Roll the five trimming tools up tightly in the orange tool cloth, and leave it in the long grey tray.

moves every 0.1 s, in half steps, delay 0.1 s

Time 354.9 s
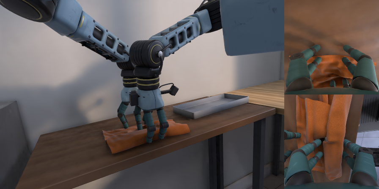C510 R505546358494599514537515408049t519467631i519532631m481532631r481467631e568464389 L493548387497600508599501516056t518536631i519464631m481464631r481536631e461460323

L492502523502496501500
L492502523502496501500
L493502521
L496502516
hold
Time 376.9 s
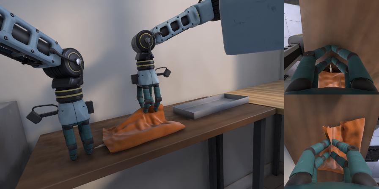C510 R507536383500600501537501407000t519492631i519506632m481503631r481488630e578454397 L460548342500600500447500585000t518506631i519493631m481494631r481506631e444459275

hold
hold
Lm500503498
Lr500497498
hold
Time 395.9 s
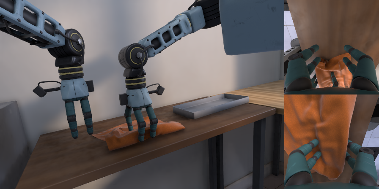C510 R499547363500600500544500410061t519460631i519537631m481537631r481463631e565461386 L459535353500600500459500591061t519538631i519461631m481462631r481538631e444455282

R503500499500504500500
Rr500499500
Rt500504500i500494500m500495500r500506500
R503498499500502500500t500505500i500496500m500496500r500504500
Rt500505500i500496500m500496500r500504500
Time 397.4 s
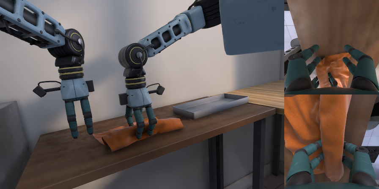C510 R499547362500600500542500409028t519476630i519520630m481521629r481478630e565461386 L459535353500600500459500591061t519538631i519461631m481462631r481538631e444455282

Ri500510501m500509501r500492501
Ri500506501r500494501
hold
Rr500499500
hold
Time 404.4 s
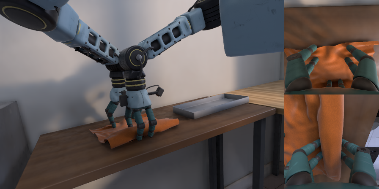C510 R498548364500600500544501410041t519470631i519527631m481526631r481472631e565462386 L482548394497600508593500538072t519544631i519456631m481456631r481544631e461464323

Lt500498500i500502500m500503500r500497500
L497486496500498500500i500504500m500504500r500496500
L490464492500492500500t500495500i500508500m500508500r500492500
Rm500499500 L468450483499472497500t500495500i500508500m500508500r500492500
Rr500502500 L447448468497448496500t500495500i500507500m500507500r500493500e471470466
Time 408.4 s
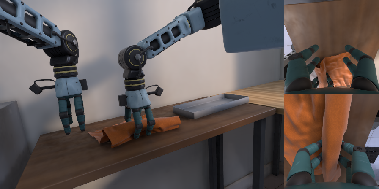C510 R498548364500600500544500410020t519480630i519516630m481511631r481479630e565462386 L452534359500600500466500594063t519540631i519460631m481460631r481539631e445456286

Ri500497501
Rt500499500i500496500
Ri500495500
Ri500495500
Rt500499500i500494500
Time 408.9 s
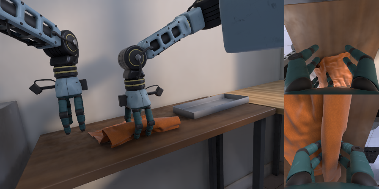C510 R498548364500600500544500410020t519477631i519514631m481512631r481477631e565462386 L452534359500600500466500594063t519540631i519460631m481460631r481539631e445456286

Ri500494499
Ri500493499
Ri500493499
Rt500500501i500493499
Ri500492499
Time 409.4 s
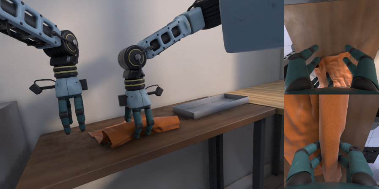C510 R498548364500600500544500410020t519475631i519511632m481512631r481476631e564462386 L452534359500600500466500594063t519540631i519460631m481460631r481539631e445456286

Ri500492499
Rt500501499i500491498
Rt500504499i500494497m500498499r500503499
Rt500508498i500489495m500493498r500509498
hold
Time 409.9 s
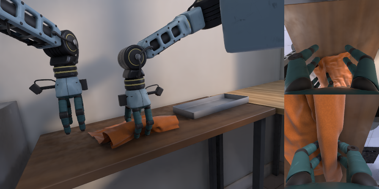C510 R498548364500600500544500410018t519474631i519508633m481512631r481476631e564462386 L452534358500600500466500594063t519540631i519460631m481460631r481539631e445456286

Rr500507498
Rm500495498
hold
R503502499
hold
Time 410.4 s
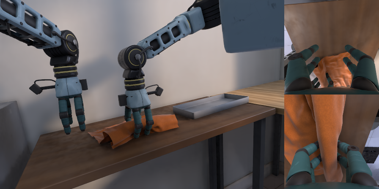C510 R498548364500600500544500410016t519476631i519508632m481510631r481479631e565462386 L452534359500600500466500594063t519540631i519460631m481460631r481539631e445456286

hold
hold
hold
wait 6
R503492499t500505499i500491496
R503482499r500505499
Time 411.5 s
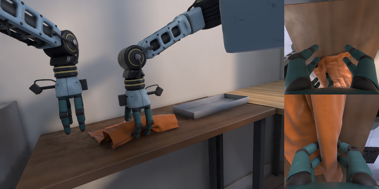C510 R498548364500600500544500410016t519476631i519508632m481510631r481479630e564462386 L452534359500600500466500594063t519540631i519460631m481460631r481539631e445456286

R503474499m500496498
R503468499t500504499i500492496r500503499
R505458498m500497499
R505448498r500502500 L504496497
R510438499500502500500i500495498 L508486490e500490496
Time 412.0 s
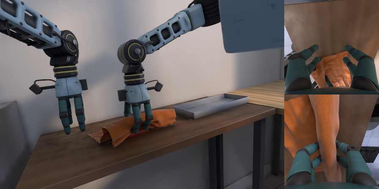C510 R498544364500600500544500410010t519478631i519504631m481508629r481481630e565459387 L452534359500600500466500594063t519540631i519460631m481460631r481539631e445456286

R512430500500504500500 L513476480500498500500
R518426496 L517466473
R522424494500506500500 L520464468
R530422491500506500500 L523462467500498500500
R537422491498508499500 L523462467
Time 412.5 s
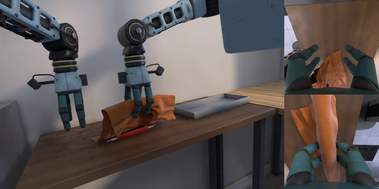C510 R500531364499600500542501409010t519478631i519504631m481507630r481481630e569451389 L454530355500600500465500594063t519540631i519460631m481460631r481540631e444454282

R542422491498508499500 L523462467498496499500
R542428489499508497500 L523462467
R533448490 L523462467
L522464469500498500500
L515474476500498500500
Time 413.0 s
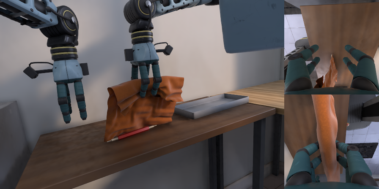C510 R506518362499600500538500408010t519478631i519504631m481507630r481481631e575443392 L458524350500600500463500593063t519540631i519460631m481460631r481540631e444453275

R504494500500500500500
hold
R503498499
hold
hold
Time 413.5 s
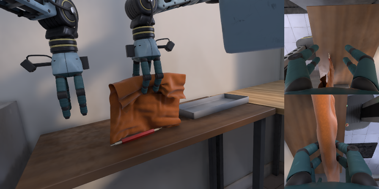C510 R508515362500600500537500407010t519478631i519504631m481507630r481481631e576442393 L460520346500600500462500593063t519540631i519460631m481460631r481540631e445453272

L503498499
hold
hold
hold
hold
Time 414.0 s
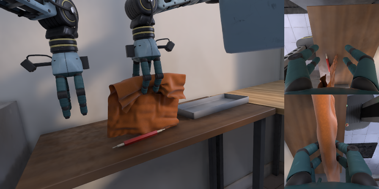C510 R508515361500600500538500407010t519478631i519504631m481507630r481481631e576442393 L460520346500600500462500593063t519540631i519460631m481460631r481540631e445453272

hold
hold
hold
hold
hold
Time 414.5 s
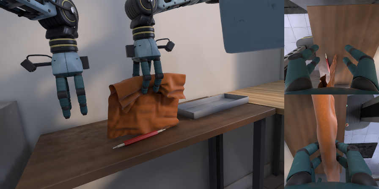C510 R508515361500600500538500407010t519478631i519504631m481507630r481481631e576442393 L460520346500600500463500593063t519540631i519460631m481460631r481540631e445453272

hold
hold
hold
hold
hold
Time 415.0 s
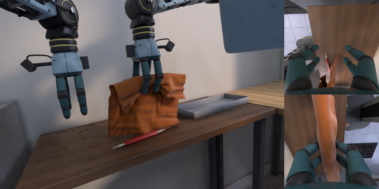C510 R508515362500600500538500407010t519478631i519504631m481507630r481481631e576442393 L460520346500600500463500593063t519540631i519460631m481460631r481540631e445453272

hold
R496492520 L510502499t500493500i500507500m500507500r500493500
R490486543 L519506499500498500500t500488500i500512500m500512500r500488500
R484482562 L526510498500496500500t500488500i500512500m500512500r500488500
R483484568 L528512499500494500500t500488500i500512500m500512500r500488500
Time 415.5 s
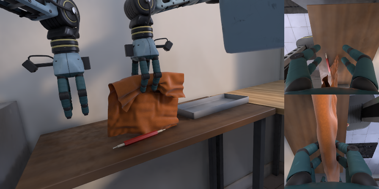C510 R507515364500600500537500407010t519478631i519504631m481507630r481481631e576442393 L461520346500600500462500593053t519534631i519465631m481465631r481535631e445453272

R482490570 L528514499t500497499i500504499m500504499r500496499
R482494570 L528514499500494500500t500496499i500506499m500506499r500494499
R483496573 L529512497i500502500m500502500r500498500
R483498573 L532514499500494500500t500496499i500505499m500505499r500495499
R483498573 L548520508500494500500t500498501i500502501m500502501r500498501
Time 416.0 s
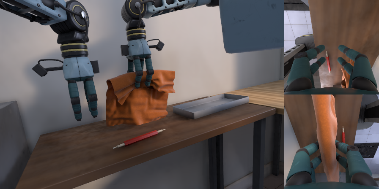C510 R502513379500600500538500407010t519478631i519504631m481507630r481481631e577444394 L466523346500600500459500591031t519524630i519476631m481476631r481524631e444453274

R483498568 L567528516500494500500t500498500i500504499m500504499r500496499e500496550
R488498551 L583534523500494500500t500501501i500499501m500499501r500501501e502496567
L590536524500492500500t500500501i500499500m500500501r500501500e506498576
L593538526500492500500t500500501i500499501m500499501r500501501e512502586
L591538525500492500500
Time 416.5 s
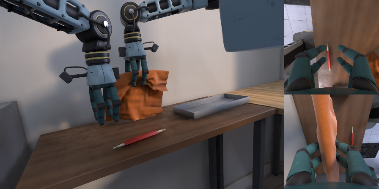C510 R499513390500600500538500407010t519478631i519504631m481507630r481481631e575446394 L479529350500600499455500589028t519523631i519478631m481478631r481522631e445453284

L585536524t500500499
L579536523501496498500
L572536523
L564534521
L547524514
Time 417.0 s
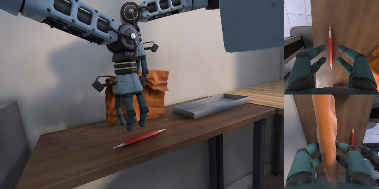C510 R499513390500600500538500407010t519478631i519504631m481507630r481481631e575446393 L495537355500600499452501588028t519522631i519478631m481478631r481522631e448455300

L527512508
hold
hold
hold
hold
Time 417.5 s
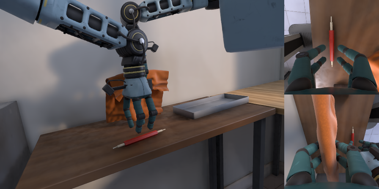C510 R499513390500600500538500407010t519478631i519504631m481507630r481481631e575446393 L499539357500600499452501588028t519522631i519478631m481478631r481522631e450457305

hold
hold
hold
hold
hold
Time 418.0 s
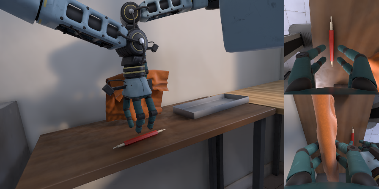C510 R499513390500600500538500407010t519478631i519504631m481507630r481481631e575446393 L499539357500600500452500588028t519522631i519478631m481478631r481522631e450457305

hold
hold
hold
hold
hold
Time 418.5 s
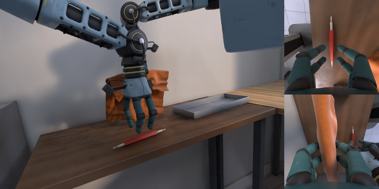C510 R499513390500600500538500407010t519478631i519504631m481507630r481481631e575446393 L499539357500600500452500588028t519522631i519478631m481478631r481522631e450457305

hold
hold
hold
hold
hold
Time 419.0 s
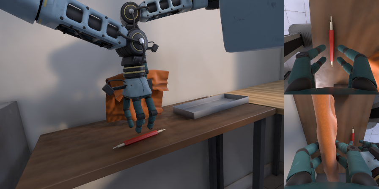C510 R499513390500600500538500407010t519478631i519504631m481507630r481481631e575446393 L499539357500600500452500588028t519522631i519478631m481478631r481522631e450457305

hold
hold
hold
hold
hold
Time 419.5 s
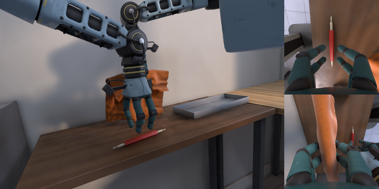C510 R499513390500600500538500407010t519478631i519504631m481507630r481481631e575446393 L499539357500600500452500588028t519522631i519478631m481478631r481522631e450457305

hold
hold
L501518498
L501536498502498501500
L499552497500496500500
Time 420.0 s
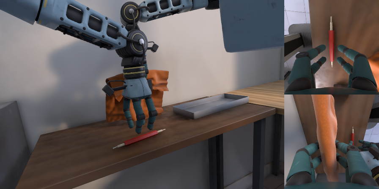C510 R499513390500600500538500407010t519478631i519504631m481507630r481481631e575446393 L499540357500600500452500588028t519522631i519478631m481478631r481522631e450457305

L499554497
L499540497
L502522496502498501500t500496501i500506500m500506500r500494500
hold
Lt500496501i500506500m500506500r500494500
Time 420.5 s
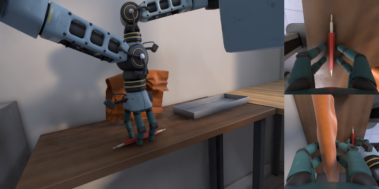C510 R499513390500600500538500407010t519478631i519504631m481507630r481481631e575446393 L499548356500600500450500587025t519521631i519480632m481480632r481520631e451461307

Lt500494500i500506500m500506500r500494500
Lt500494500i500506500m500506500r500494500
Lt500493500i500506500m500506500r500494500
Lt500494499i500506499m500502499r500499499
Lt500497499i500505498m500505498r500496498
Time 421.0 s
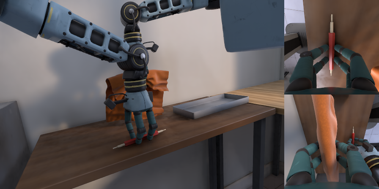C510 R499513390500600500538500407010t519478631i519504631m481507630r481481631e575446393 L499548356500600500450500586012t519514632i519485632m481485632r481514632e450461306

Lt500495497i500510496m500510496r500490496
Lt500492496i500515494m500515494r500485494
Lt500491496i500515494
hold
hold
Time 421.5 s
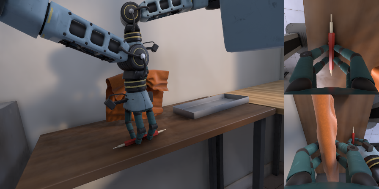C510 R499513390500600500538500407010t519478631i519504631m481507630r481481631e575446393 L499548356500600500450500586010t519512631i519486631m481486631r481512631e450461307

hold
L500496500
L498470499e497482496
L492440498e492464482
L468422492500504500500
L441422483500506500500
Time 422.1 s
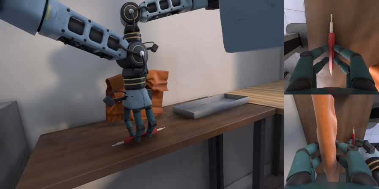C510 R499513390500600500538500407010t519478631i519504631m481507630r481481631e575446393 L498545356500600500450500586010t519512631i519486631m481487631r481512631e450459306

L407436474500510500500
L382452470500512500500
L368466466497514501500
L362472465497514501500
L362474465499514502500
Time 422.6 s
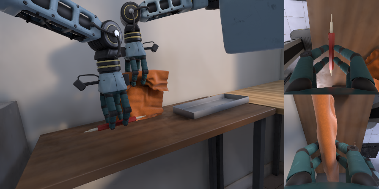C510 R499513390500600500538500407010t519478631i519504631m481507630r481481631e575446394 L481533352501600501455500589009t519512631i519486631m481487631r481512631e445454288

L368476466499514502500e497500418
L403482474
L442488484
hold
hold
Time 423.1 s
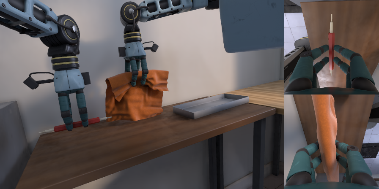C510 R499513390500600500538500407010t519478631i519504631m481507630r481481631e575446394 L459529346501600500462500593009t519512631i519486631m481487631r481512631e444454273

hold
hold
hold
hold
hold
